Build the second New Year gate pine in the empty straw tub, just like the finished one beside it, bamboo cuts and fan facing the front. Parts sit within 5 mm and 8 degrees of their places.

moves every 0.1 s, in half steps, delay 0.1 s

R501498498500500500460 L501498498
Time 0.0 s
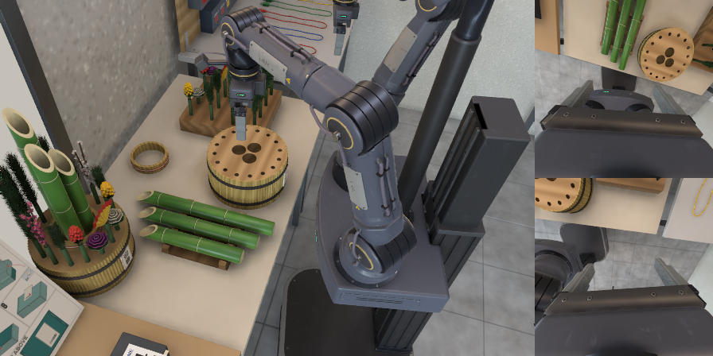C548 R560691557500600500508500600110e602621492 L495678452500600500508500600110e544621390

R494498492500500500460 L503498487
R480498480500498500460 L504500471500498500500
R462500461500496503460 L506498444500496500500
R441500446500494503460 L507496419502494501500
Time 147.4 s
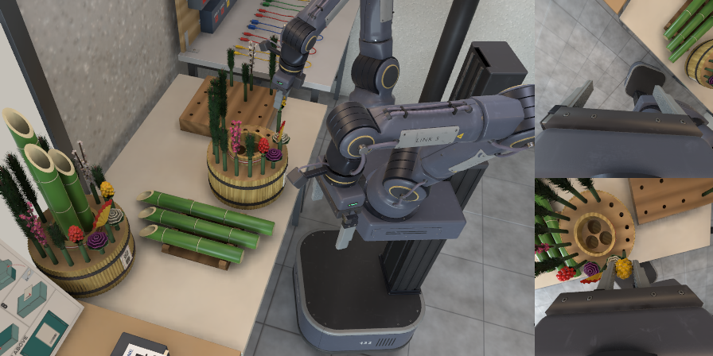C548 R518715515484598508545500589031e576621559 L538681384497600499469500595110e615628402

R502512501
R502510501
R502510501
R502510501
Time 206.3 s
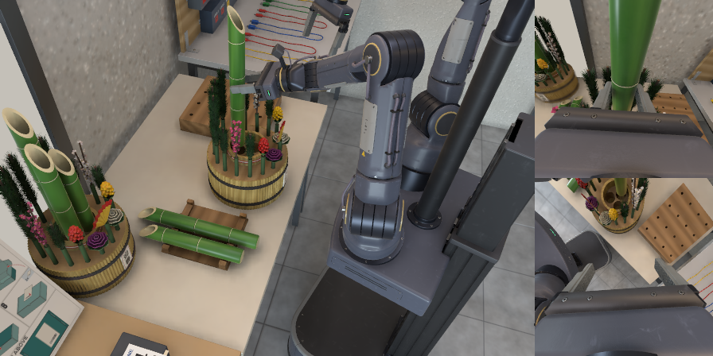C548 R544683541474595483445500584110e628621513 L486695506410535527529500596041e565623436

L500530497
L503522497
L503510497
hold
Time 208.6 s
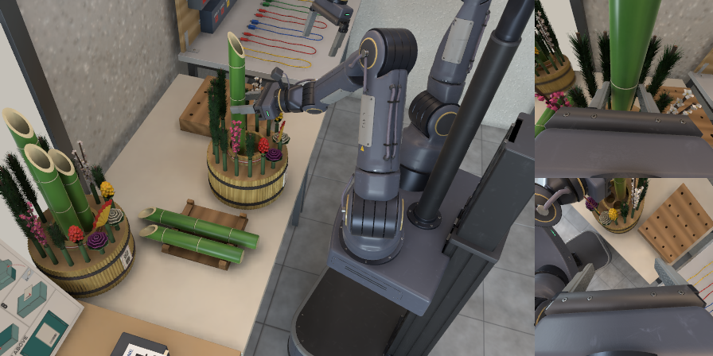C548 R544683541474595483445500584110e628621513 L486710506410534527529500596047e566629449

L504498495
L511496494
L521492492
L528488490
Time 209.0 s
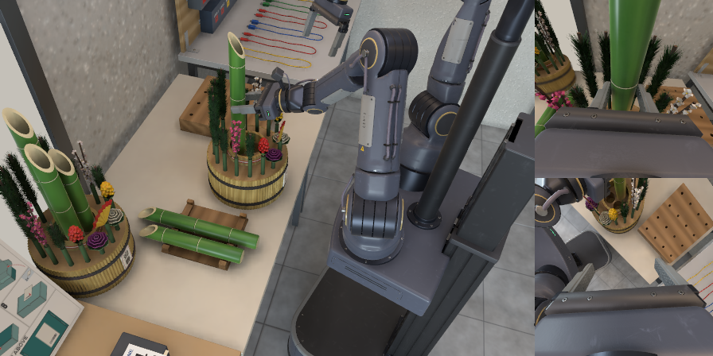C548 R544684541474595483445500584110e628621513 L487710506410534527529500596047e566629448

L535486488
L540484485
L545478479498500496500
L545468470496500489500
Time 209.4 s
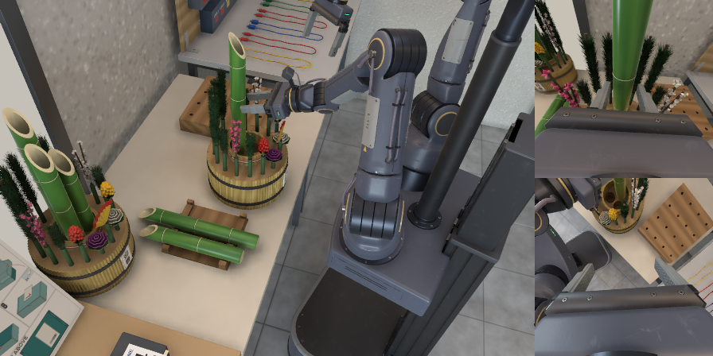C548 R544684541474595483445500584110e628621513 L494707504410534527529500596047e569626443

L545468449495500482500
L548482425493500475500
L548496409491498471500
L546504402490498470500
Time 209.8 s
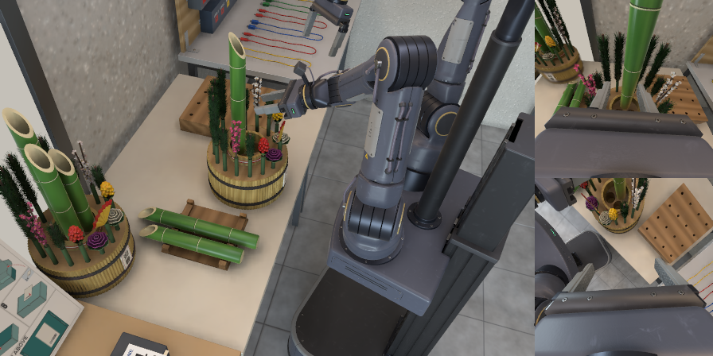C548 R544683541474595483445500584110e628621513 L504702493415546526530500596047e567619424

L538512405490500470500
L528520405489500467500
L510528410491498465500
L491536423491498465500
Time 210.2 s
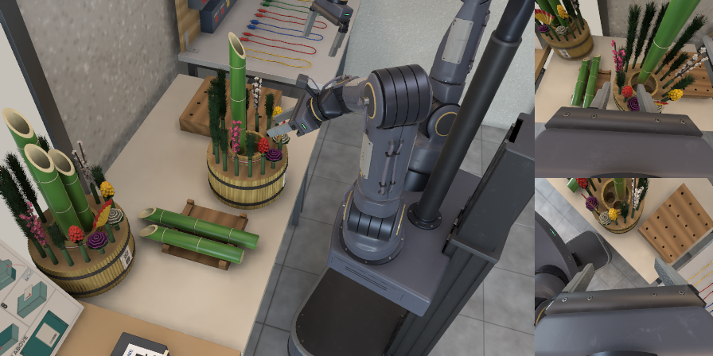C548 R544683541474595483445500584110e627621513 L513705471431569522530500595047e556620392

L469544435488498465500
L452552445488500465500
L439558457489500467500
L431558466490500470500
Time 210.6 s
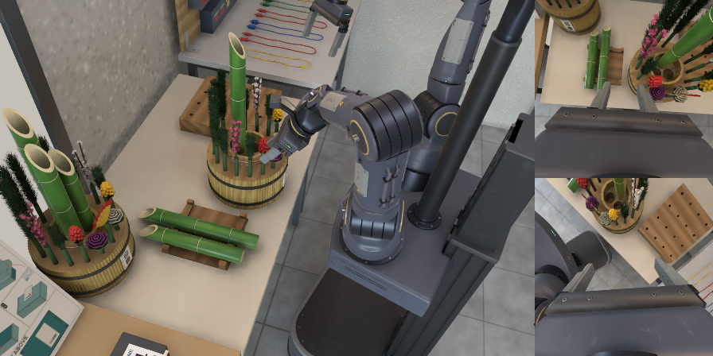C548 R544683541474595483445500584110e628621513 L507713459448584516529500596047e553621386

L427556471491500471500
L426556472493500472500
L425556474493500472500
L425558474491502471500
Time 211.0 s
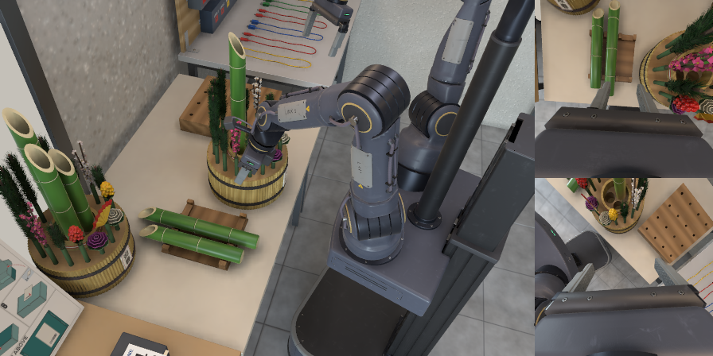C548 R544683541474595483445500584110e628621513 L491726452468594510528500596047e548620402

L426558472491502471500
L429556472493500472500
L429554472493500472500
L427554474493502472500
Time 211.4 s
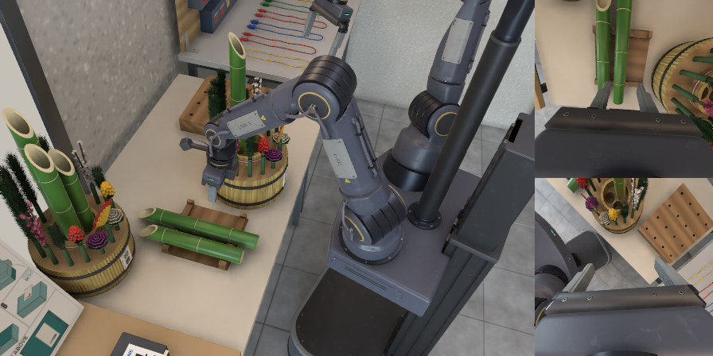C548 R544683541474595483445500584110e628621513 L474739447490599503529500596047e529627415

L426554472490500472500
L426554472490500472500
L432556477491500474500
L439560478494500476500
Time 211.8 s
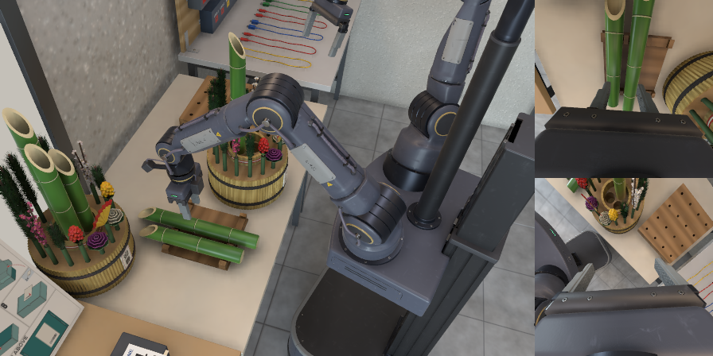C548 R544683541474595483445500584110e628621513 L458751441512599496529500596047e509644423

L459554486496500483500
L481542491496500489500
L494524498
hold
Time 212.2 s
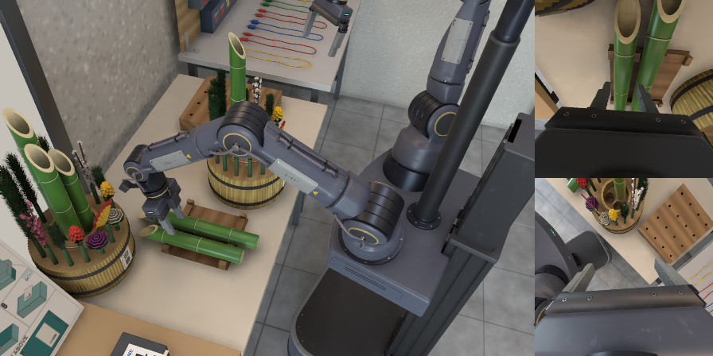C548 R544683541474595483445500584110e628621513 L449763438526596492529500596047e496662426

L501500498
hold
hold
hold
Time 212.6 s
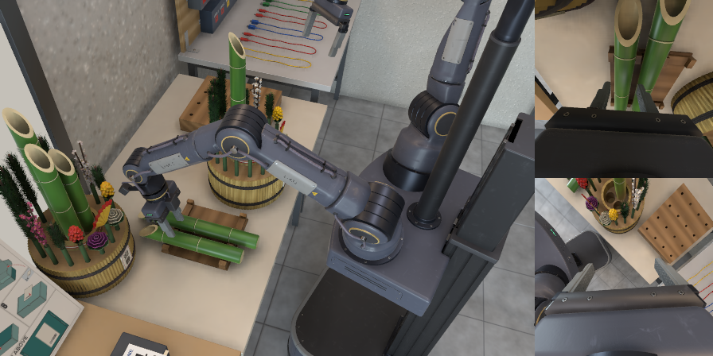C548 R544683541474595483445500584110e628621513 L448765438526596492529500596047e495663426

L502498501
hold
L502498501
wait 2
L503514500
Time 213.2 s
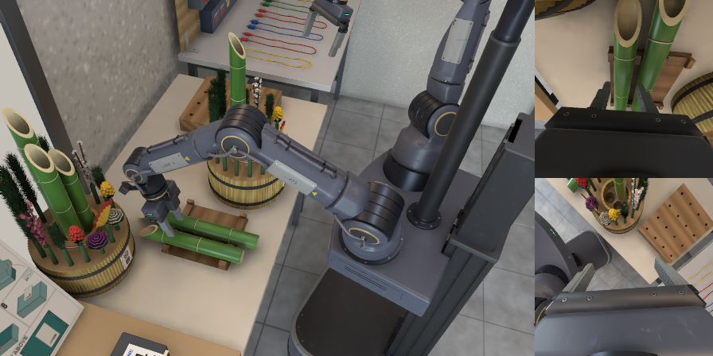C548 R544683541474595483445500584110e628621513 L448764438526596492529500596047e495663426

L503532497
L503548497
L503554497
L501552498
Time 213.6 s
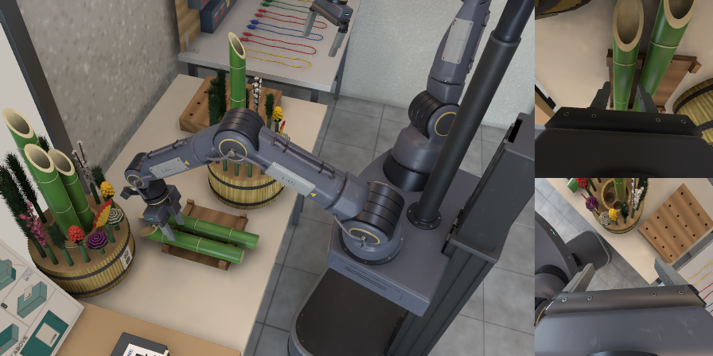C548 R544683541474595483445500584110e628621513 L448771438526596492529500596047e494667426

L501538498
L501518498
hold
L500498500
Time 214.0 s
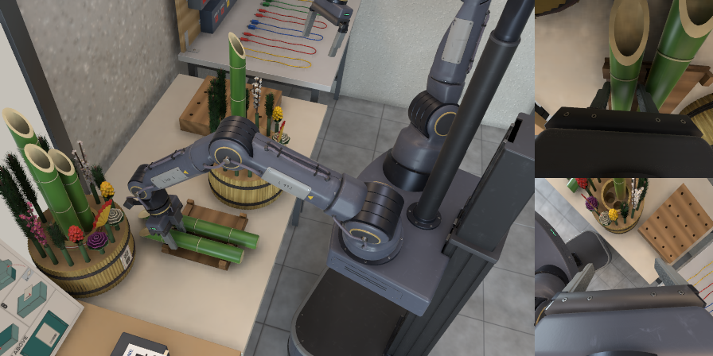C548 R544683541474595483445500584110e628621513 L448779438526596492529500596047e491672427

L500498500500500500483
hold
hold
hold
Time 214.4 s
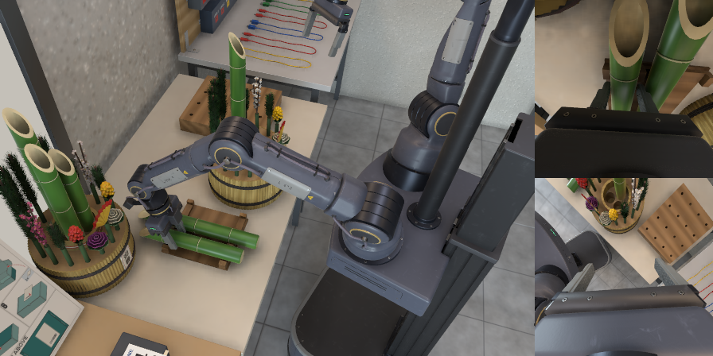C548 R544683541474595483445500584110e628621513 L448779438526596492529500596047e491673427

hold
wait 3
L503492500
L503484500
L501474498
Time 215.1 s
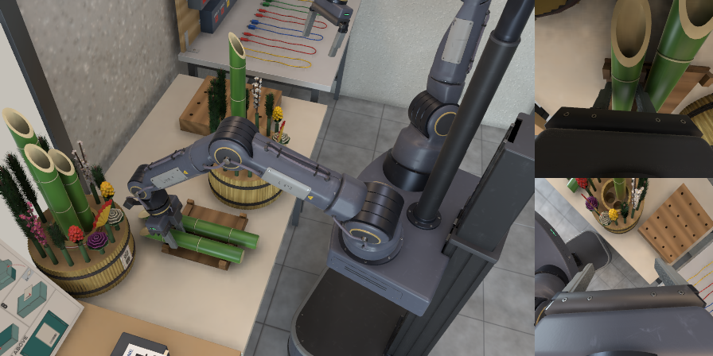C548 R544683541474595483445500584110e628621513 L448779438526596492529500596041e491672427

L501468498
L501460498
L504452501
L513444509500500506500
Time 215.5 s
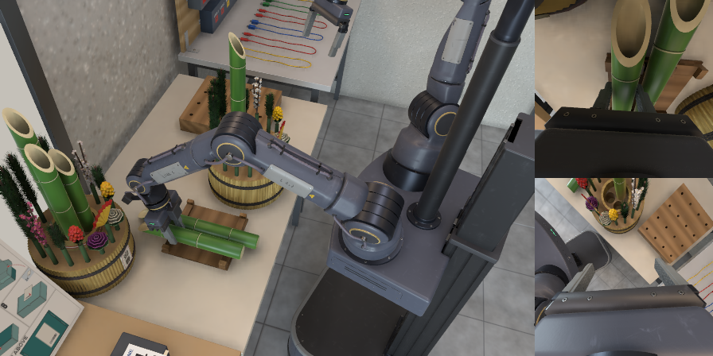C548 R544683541474595483445500584110e628621513 L448773438526596492529500596041e493668426

L521434518504500514500
L529420525507500519500
L534410528507500522500
L536404532507500522500e579410492
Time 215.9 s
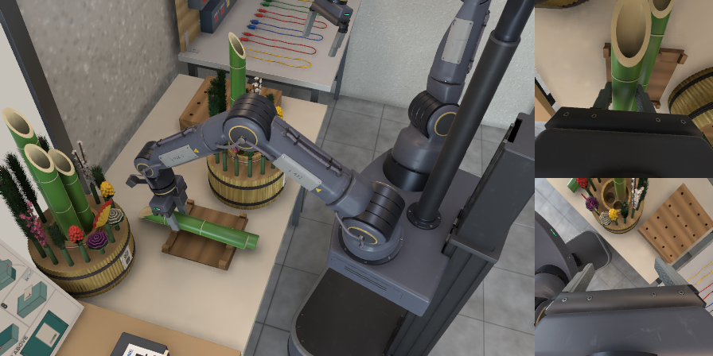C548 R544683541474595483445500584110e628621513 L452759441517598495529500596041e501653425

L536404532507500522500e580420488
L536404532507500522500
L536402532506500524500
L536402532506500524500
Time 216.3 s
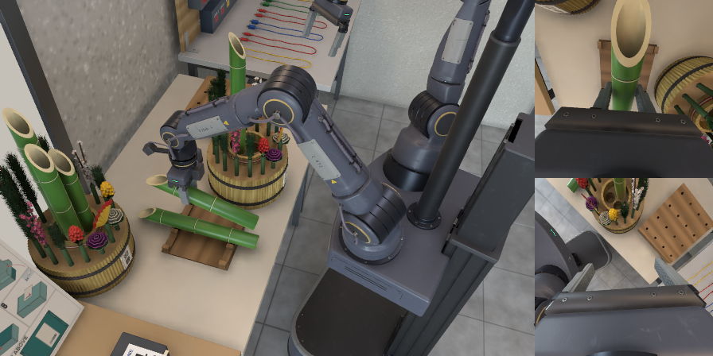C548 R544683541474595483445500584110e628621513 L460739448499600501529500596041e519635421

L536402532509500524500
L536404529509500524500
L537402530507500525500
L535404530506500524500
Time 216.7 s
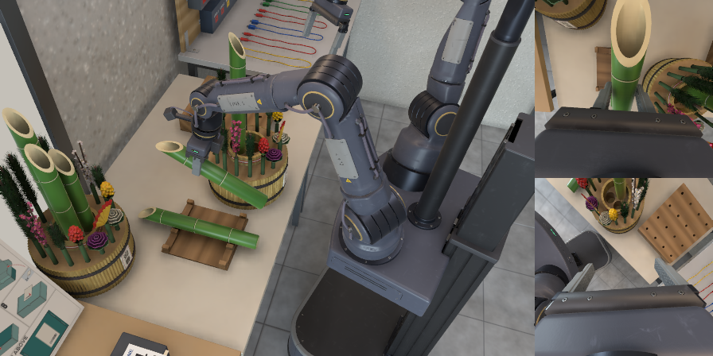C548 R544683541474595483445500584110e628621513 L467718455480598506529500596041e536624412

L536402532507502522500
L535402530507502522500
L536402532509500524500
L536402532507500525500
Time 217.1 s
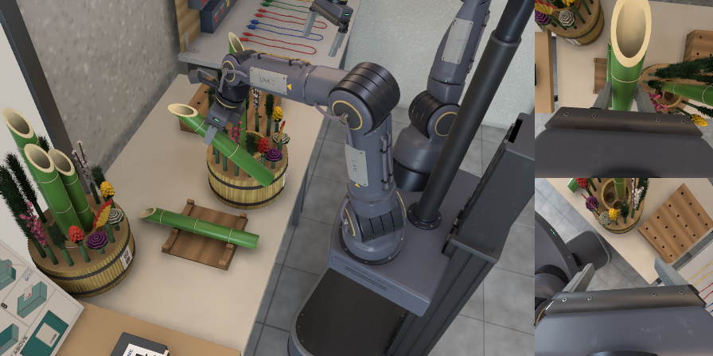C548 R544683541474595483445500584110e628621513 L475697462463592512530500595041e547620400

L537404530506500524500
L538404533507500525500
L539404540510500528500
L541412547510500530500
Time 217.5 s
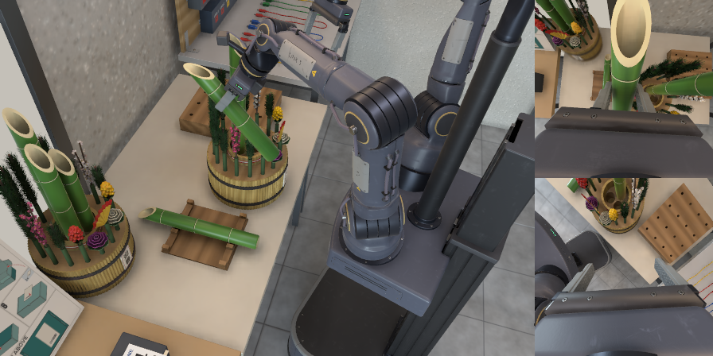C548 R544683541474595483445500584110e628621513 L482676469447583516530500595041e552620392

L544424552511500533500
L544444560511500536500
L542466564511502536500
L540498570511502536500
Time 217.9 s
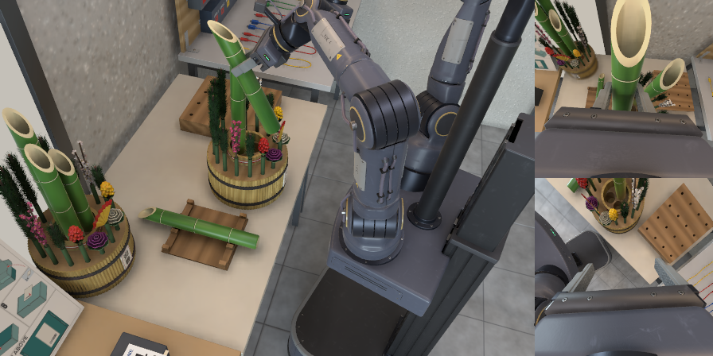C548 R544683541474595483445500584110e628621513 L491660481428566523530500595041e553620392

L537526573512500535500
L533548574511500533500
L527562569510500530500e539496598
L518574556507500525500
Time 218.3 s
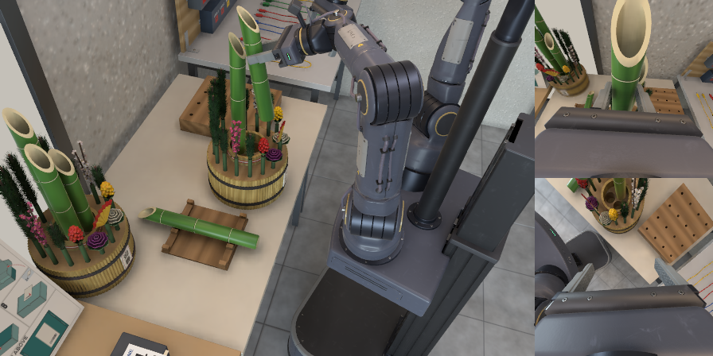C548 R544683541474595483445500584110e628621513 L499666499413540528530500595041e560618411

L511584545507502519500
L502590528504502511500
L495588517503500505500
L493566508
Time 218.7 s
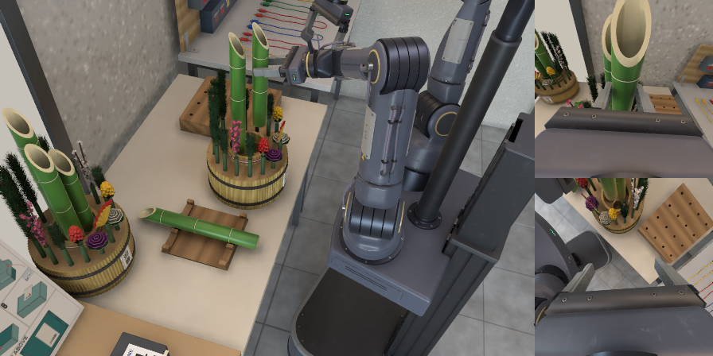C548 R544684541474595483445500584110e628621513 L501682507409529530531500595041e565620427

L494542500500500500500
L497520497
L500504497
hold
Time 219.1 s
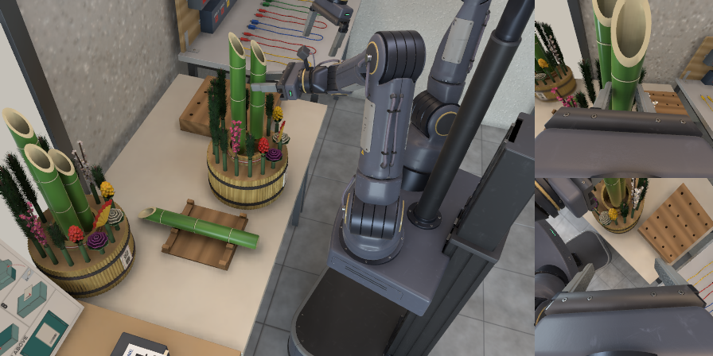C548 R544683541474595483445500584110e628621513 L500693509409528530531500595041e566623436

hold
hold
hold
L500498494
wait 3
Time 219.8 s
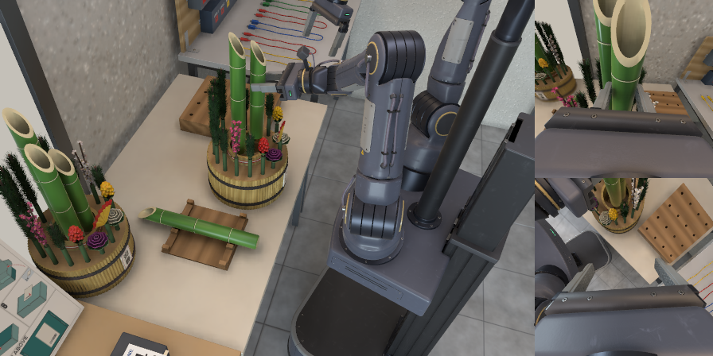C548 R544683541474595483445500584110e628621513 L500693509409528529531500595041e566623436

L494508498
L489520498
L490532499
L498540499
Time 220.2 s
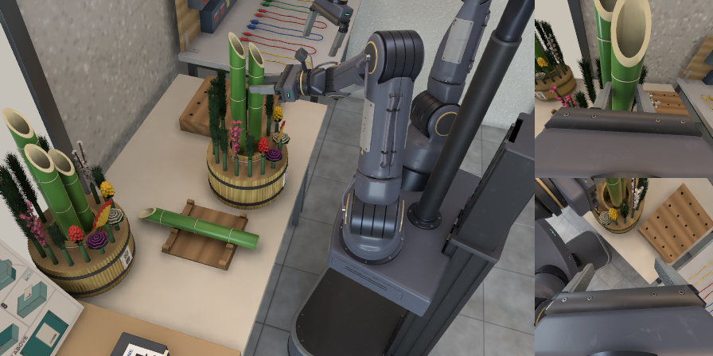C548 R544683541474595483445500584110e628621513 L498695509409528529531500595041e565624437

L501542498
L501538498
L501530498
L503522497
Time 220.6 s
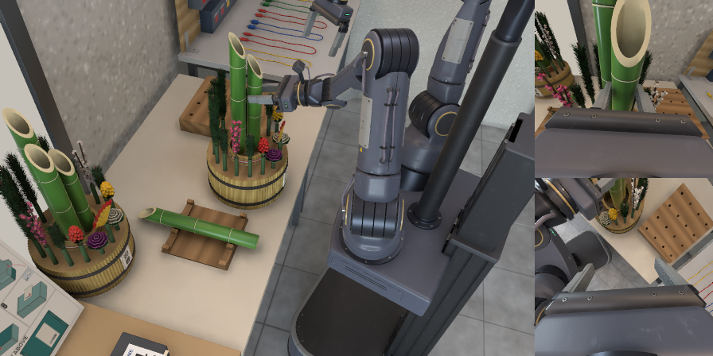C548 R544683541474595483445500584110e628621513 L498704509409528529531500595041e566627445

L501512496
hold
L500498497502500501500
hold
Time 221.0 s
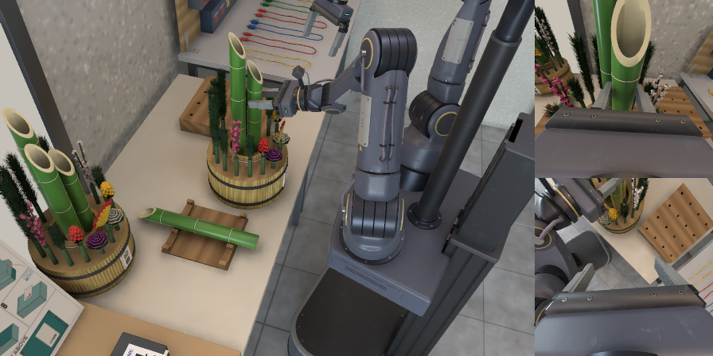C548 R544683541474595483445500584110e628621513 L498708509409528529531500595041e566628447

hold
L500506497
L500518497
L501530498500500503500
L501534498e509520532
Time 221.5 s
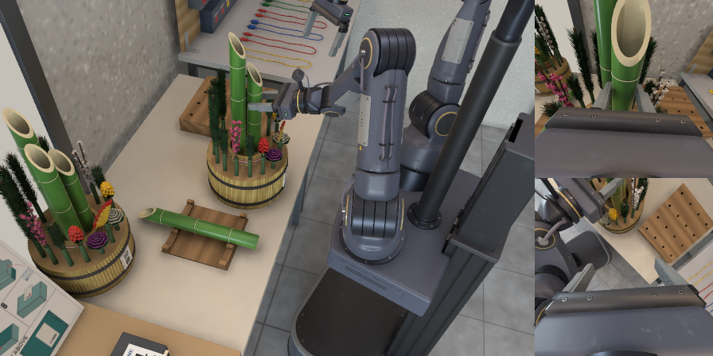C548 R544683541474595483445500584110e628621513 L498711509409528529531500595041e566629449

L500530497e509516526
L501522496
L501512496
hold
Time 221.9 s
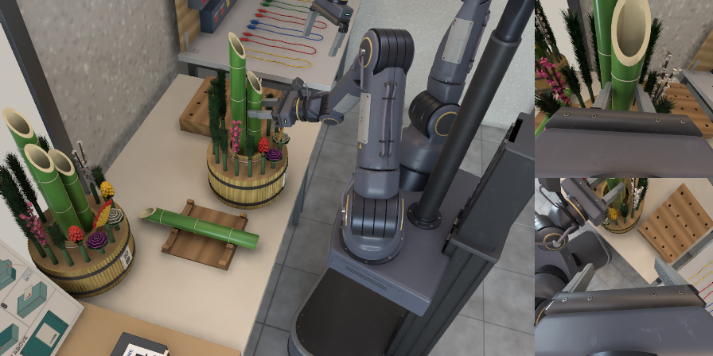C548 R544683541474595483445500584110e628621513 L498717509408527529530500595041e567633455

hold
hold
L500498497501500498510
L500498497501500498506
hold
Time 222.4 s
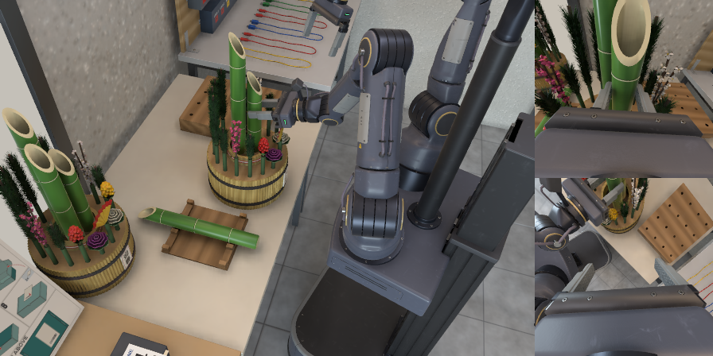C548 R544683541474595483445500584110e628621513 L498717509409528529530500595041e567633455

hold
hold
hold
L505498497
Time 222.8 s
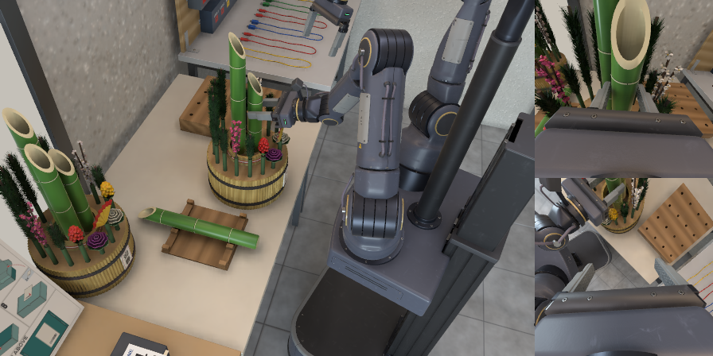C548 R544683541474595483445500584110e628621513 L498717509409528529530500595047e567633455

L511496494
L519492490
L528490490
L536488486
